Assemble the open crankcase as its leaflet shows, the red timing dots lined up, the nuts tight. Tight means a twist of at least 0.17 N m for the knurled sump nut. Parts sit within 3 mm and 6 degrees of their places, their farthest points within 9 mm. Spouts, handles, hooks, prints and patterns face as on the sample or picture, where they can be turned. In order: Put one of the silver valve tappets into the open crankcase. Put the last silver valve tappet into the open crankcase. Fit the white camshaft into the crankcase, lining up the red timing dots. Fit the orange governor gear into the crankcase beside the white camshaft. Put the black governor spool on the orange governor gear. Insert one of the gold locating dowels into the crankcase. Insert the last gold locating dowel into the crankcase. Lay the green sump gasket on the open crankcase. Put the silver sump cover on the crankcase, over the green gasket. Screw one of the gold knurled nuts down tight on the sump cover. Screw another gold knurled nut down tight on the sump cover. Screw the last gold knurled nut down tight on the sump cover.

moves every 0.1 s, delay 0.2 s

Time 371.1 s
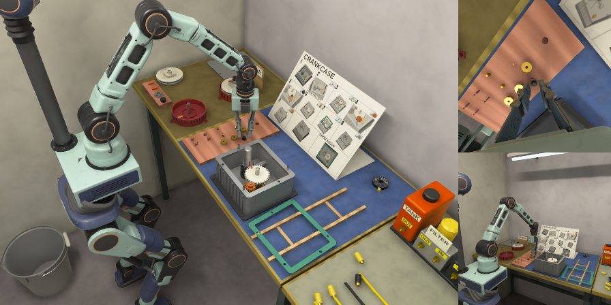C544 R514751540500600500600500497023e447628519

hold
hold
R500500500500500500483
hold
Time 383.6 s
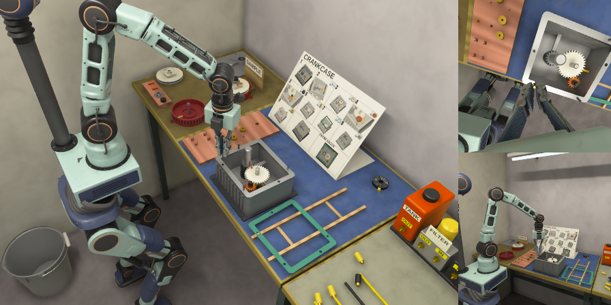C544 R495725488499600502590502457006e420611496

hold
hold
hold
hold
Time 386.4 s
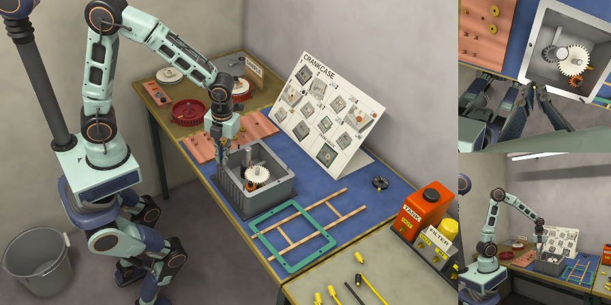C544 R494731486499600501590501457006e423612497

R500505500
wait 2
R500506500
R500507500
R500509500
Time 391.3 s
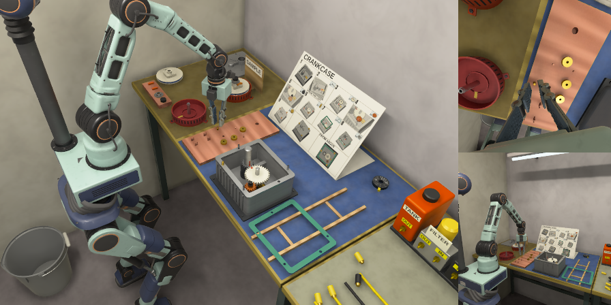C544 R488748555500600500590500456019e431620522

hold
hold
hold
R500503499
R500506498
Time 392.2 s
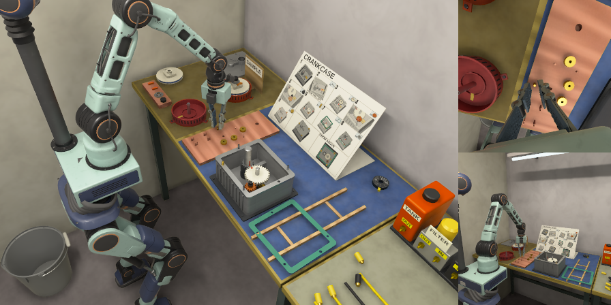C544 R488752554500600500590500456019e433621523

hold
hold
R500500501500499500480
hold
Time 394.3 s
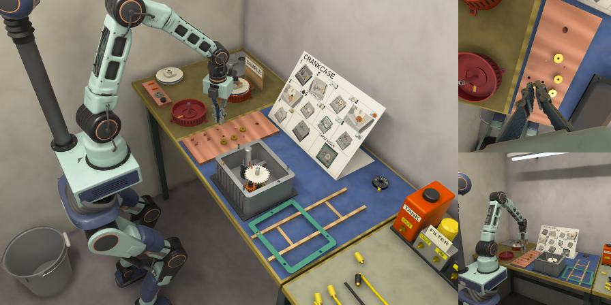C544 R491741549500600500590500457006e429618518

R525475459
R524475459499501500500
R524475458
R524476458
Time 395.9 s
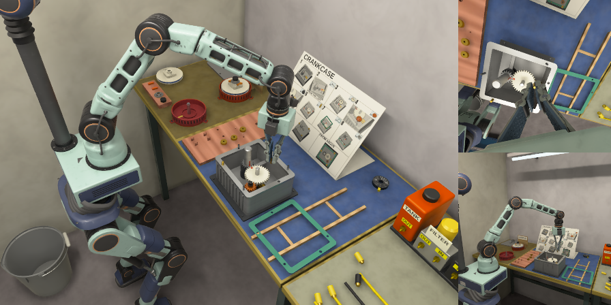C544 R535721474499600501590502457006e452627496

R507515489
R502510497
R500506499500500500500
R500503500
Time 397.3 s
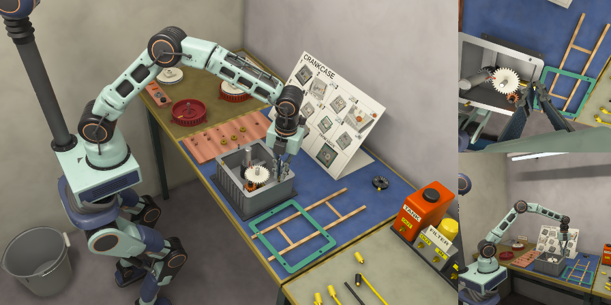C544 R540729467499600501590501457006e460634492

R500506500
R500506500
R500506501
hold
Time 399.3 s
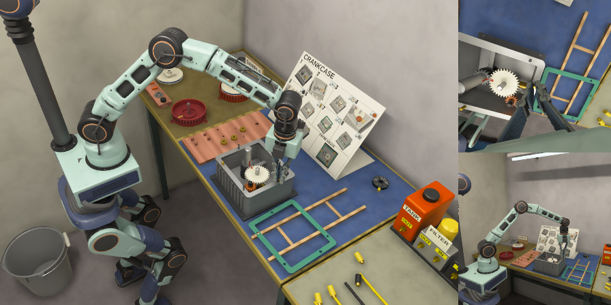C544 R539733467500600501590501457006e461634491

R500498501
hold
hold
R500498501500500500513
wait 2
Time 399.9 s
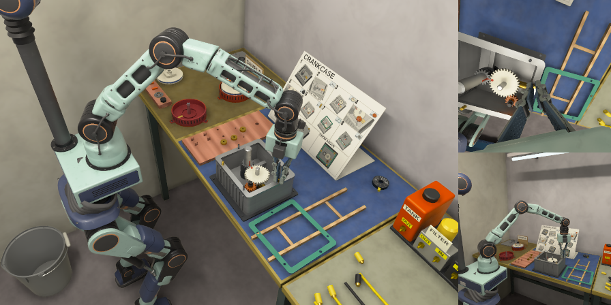C544 R539733467499600501590501457006e461634491

hold
hold
R499501499
hold
hold
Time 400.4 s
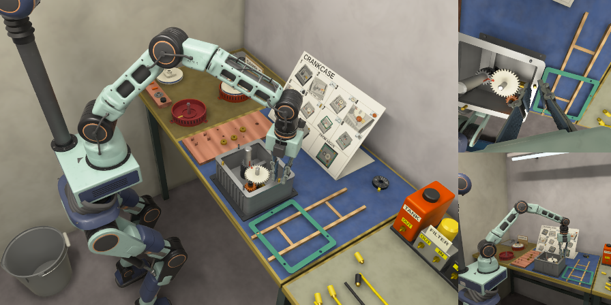C544 R540732467499600501590501457019e461634491

hold
R500496500
R500491500
R500488498500504500500
R499487495500508500500
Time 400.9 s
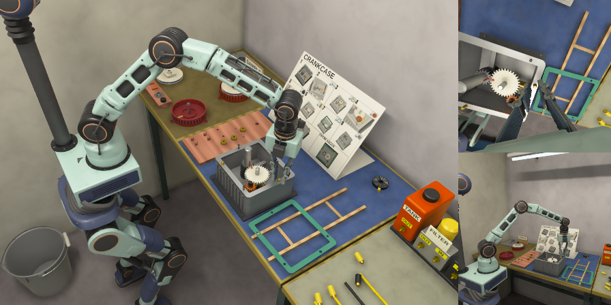C544 R539732467499600501590501457019e461634491

R498491490500513500500
R497496487500517500508
R497500484500519500500
R497500484500519500500
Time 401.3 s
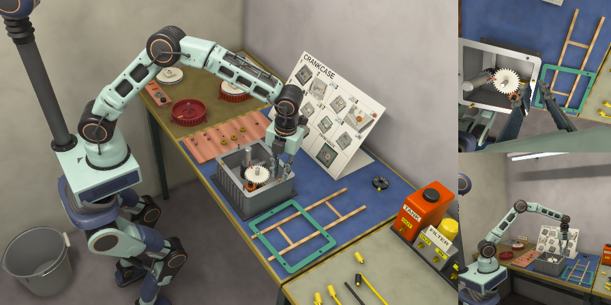C544 R539727465500600501585501447019e459633491

R496500484500519500500
R496500484500519500500
R497501484499518500500
R497501485499519500500
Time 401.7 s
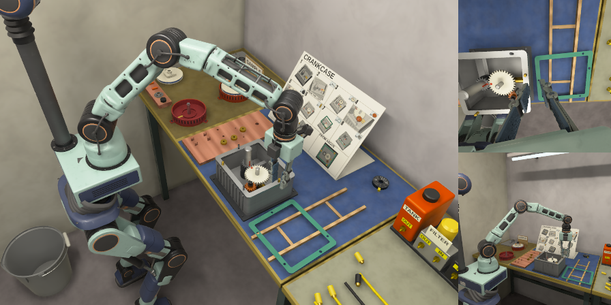C544 R538727458500600501566501425027e460633490

R497502485500519500500
R496503484500519500500
R497505484500519500500e505505501
R497506486500519500500
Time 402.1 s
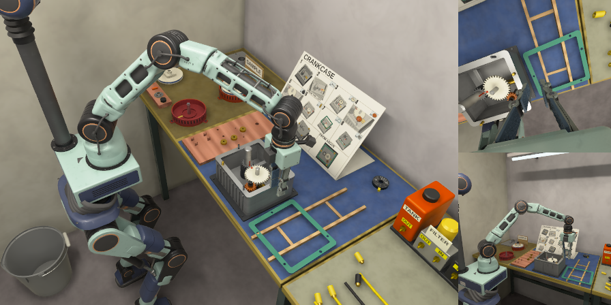C544 R536727452500600501542501409027e461634489

R497506486499519500500
R497506485499519500500
R497506486500518500500
R497506485500518500500
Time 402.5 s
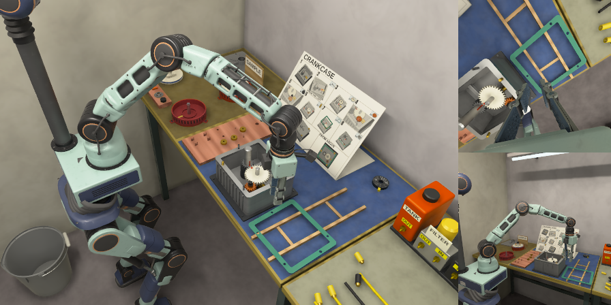C544 R535730445499600501515501401027e463636489

R497506485500519500500
R497506486499519499500
R497506486499519499500
R497506486500519500500
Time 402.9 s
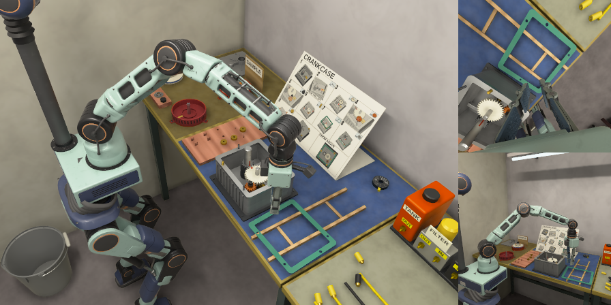C544 R533733439499600501487501401027e465639487

R497506485500519500500
R497506485500518500500
R496506485500519499500
R497506485499519499500
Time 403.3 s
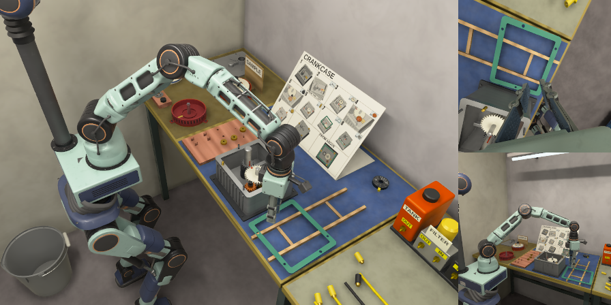C544 R532735432499600500459500409027e467641485

R497506486499519500500
R497506486500518500500
R497507486500518500500
R497506486500517499500
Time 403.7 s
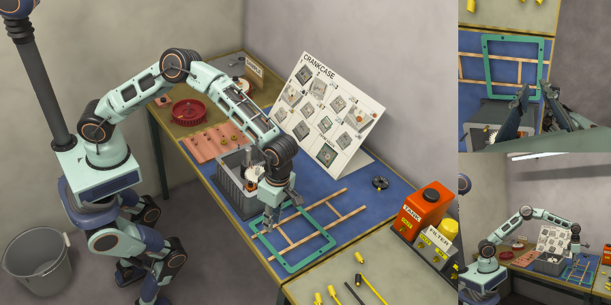C544 R531738426500600500435499424027e469644483

R498508490500512499500
R498510494500508500500
R499509498
R500506499
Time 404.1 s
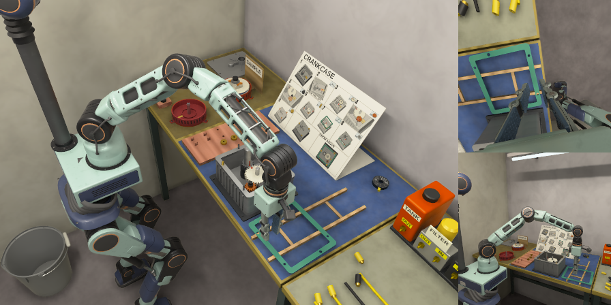C544 R530741421500600500419500442027e470646481

R500504500
hold
hold
hold
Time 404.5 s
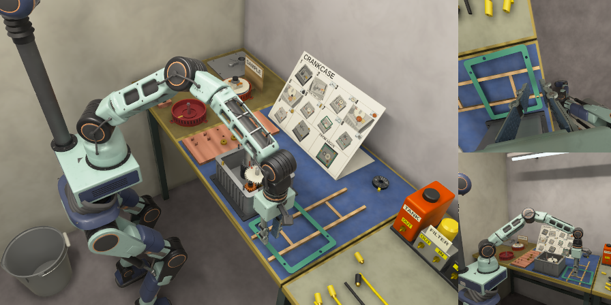C544 R529744420500600500417500444027e471648480

hold
R501504500
R501509501
R502516501
R502520501e507510501
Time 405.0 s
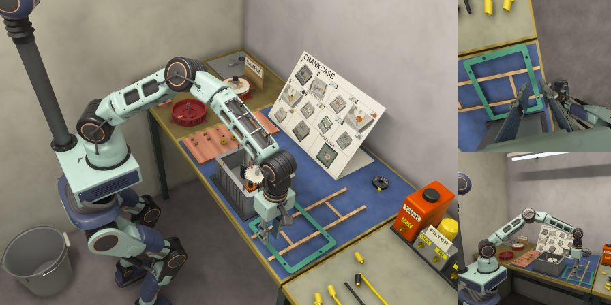C544 R530745420500600500417500444027e472648480

R502521501501501500500e507511500
R501519501
R501513500
R500508500
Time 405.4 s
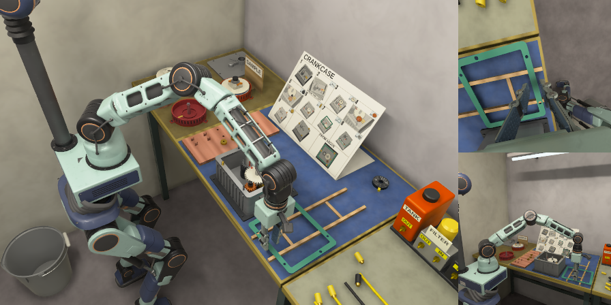C544 R531753421499600501417500445027e474652480

hold
hold
R500499500500500499481
R500500500
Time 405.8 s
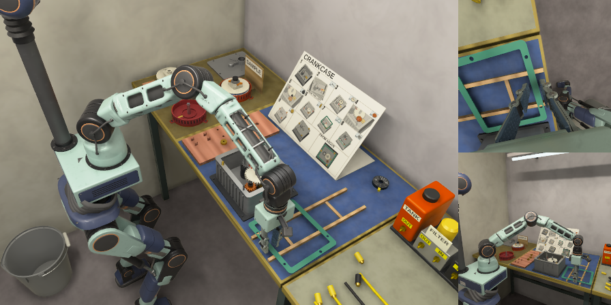C544 R531756421499600501417500445027e475654479

hold
hold
hold
hold
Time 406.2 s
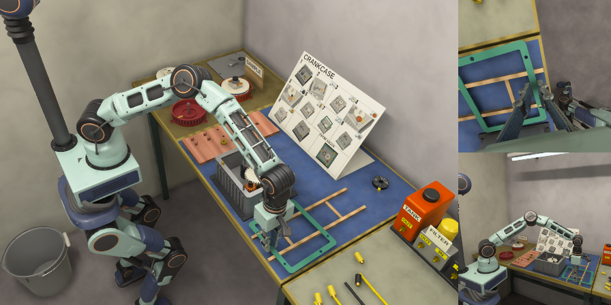C544 R531756421500600501417501445015e475653479

hold
hold
R500499500
R500496500
R500489500
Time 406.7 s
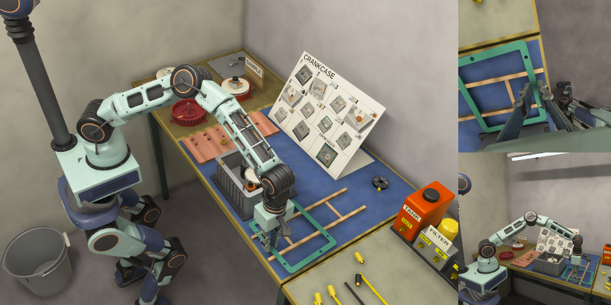C544 R531756421500600501417501445015e475653480

R500481500
R499472499
R499464499
R498458500500501500500
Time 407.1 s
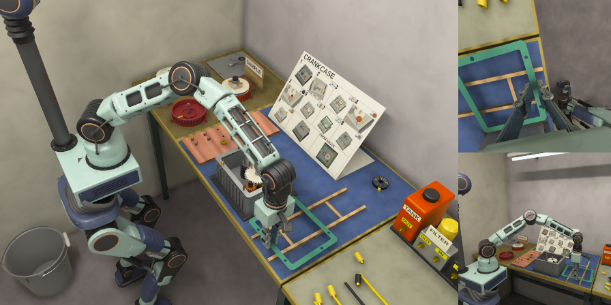C544 R530750421500600501417501445015e474651480

R496455502
R492459509501501500500
R488464517501502500500
R483472527e481476524
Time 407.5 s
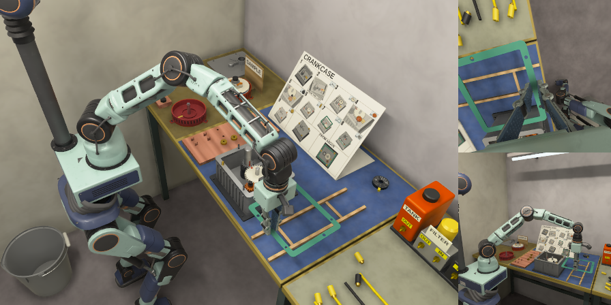C544 R529732421500600500416501446015e469644481

R479477534500501501500
R477482538500501501500
R477486539
R476491541501501501500
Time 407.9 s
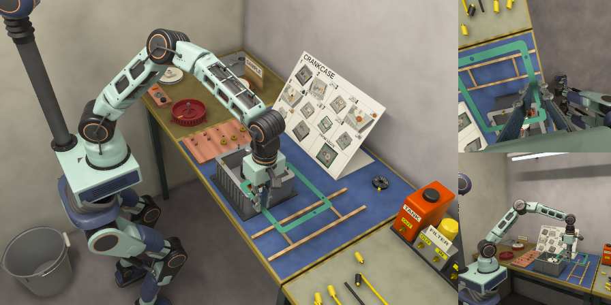C544 R521721433501600501415501447015e460633490

R476495543
R477497543501501500500
R477499542
R479502538500501500500
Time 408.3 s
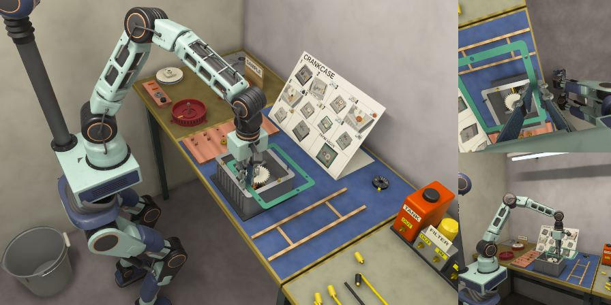C544 R511717451500600501414500448015e446623501

R483505534
R488509526501501501500
R492512518
R495514511
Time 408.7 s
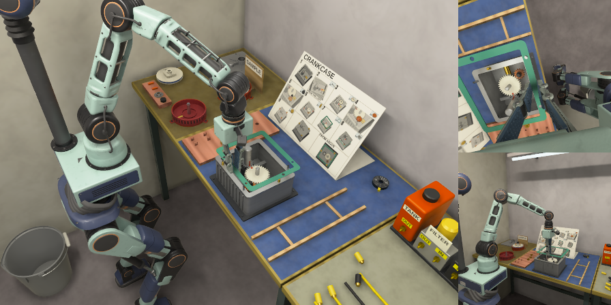C544 R502718467500600500414500450015e431616505

R497512507
R499509503
R499506502
hold
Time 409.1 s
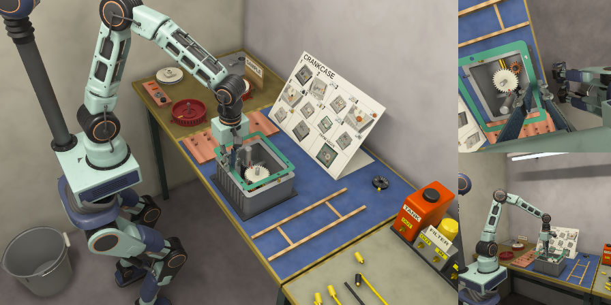C544 R500724471499600501413500450015e430615506

hold
R500500500
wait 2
R501502501
R503504502
R504506503500499500500
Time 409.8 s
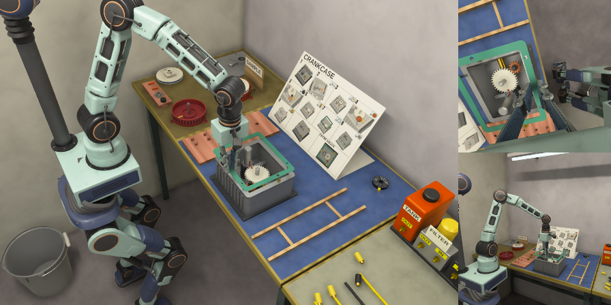C544 R500725472500600501413500450015e430616506

R504507503
R502507502499499499500
R501506501
R500505501
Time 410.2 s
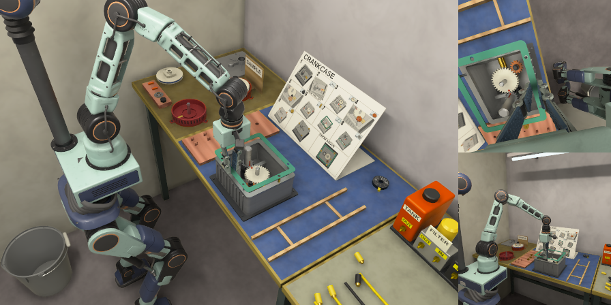C544 R502728473499600501414500449015e433617507

R500505500
R500505500
R500505500
R500506500500500500500
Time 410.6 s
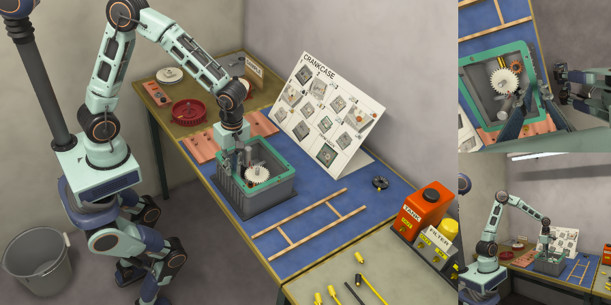C544 R502730473500600500414500449015e433617508

R500506500500500501500
R500505500
R500504500
hold
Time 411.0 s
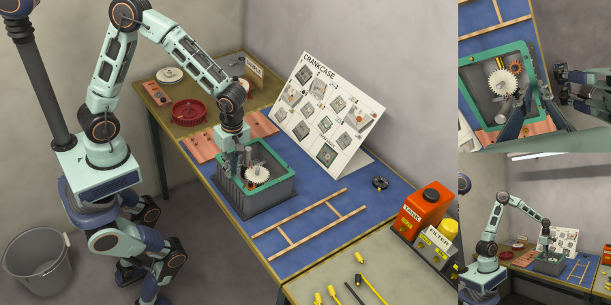C544 R502733473499600500414499449015e435618508

hold
hold
R500500500500500500510
R500500500500500500509
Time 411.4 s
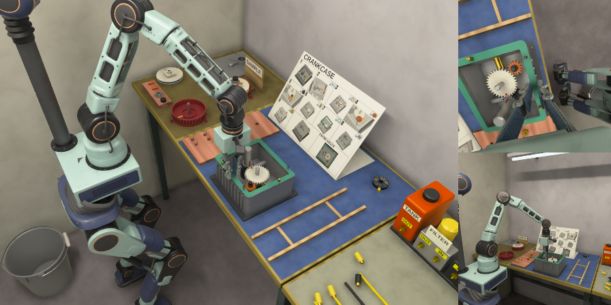C544 R502734473499600500414499449015e436618509

hold
hold
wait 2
R500497500
R500493500e498500503
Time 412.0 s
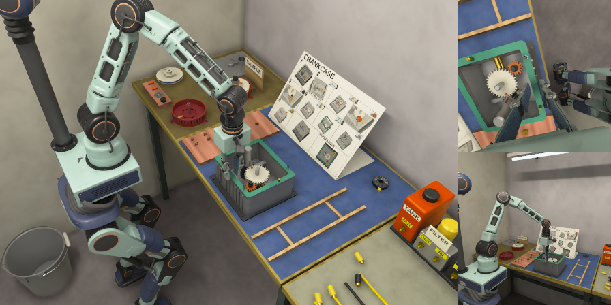C544 R502734473499600500414499449024e436618509

R500485500
R500478501
R500471500
R500469500
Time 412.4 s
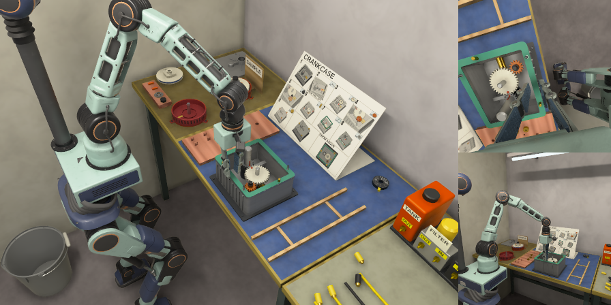C544 R502729473499600500414499449024e434618509

R500474500
R500482500
R501492500
R500498500
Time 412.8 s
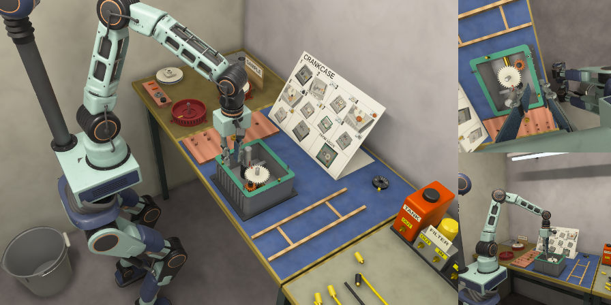C544 R502717473499600500414499449024e428615507

hold
hold
B501501500
B503505500
B506511500
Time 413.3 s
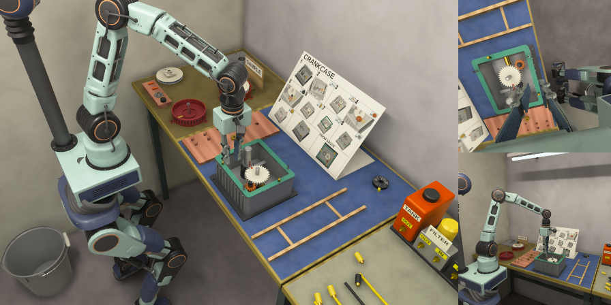C544 R502716473499600500414499449024e427615506

B509516500
B512521500
B515526500
B518530500
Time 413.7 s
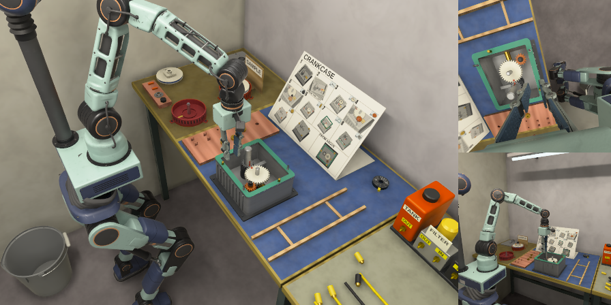C544 R502716479499600500414499449024e427615511

B519533500
B520535500
B521536500
B521536501
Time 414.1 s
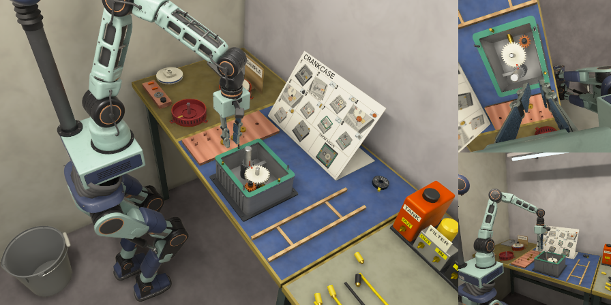C544 R501716495499600500414499449024e427615525

B521536501
B520535500
B519532500
B517529500
